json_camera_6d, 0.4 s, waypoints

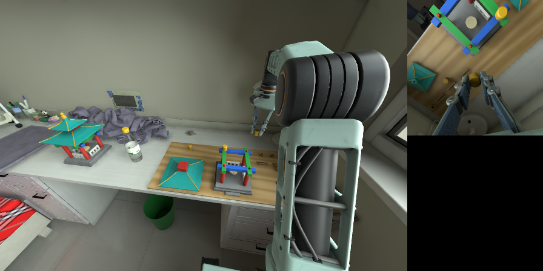R 247 -25 626, 0 81 59, -78 -37 51, 23. Base. Camera 589, 0 -80 -59
{"arm": {"position": [0.247, -0.025, 0.626], "rotation": [-0.626, 0.464, -0.627, -0.780, -0.370, 0.505], "gripper": 0.023}, "base": [0.000, 0.000, 0.000]}

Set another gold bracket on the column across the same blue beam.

{"arm": {"position": [0.207, 0.005, 0.596], "rotation": [-0.625, 0.460, -0.631, -0.781, -0.368, 0.505], "gripper": 0.000}, "base": [0.000, 0.000, 0.000]}
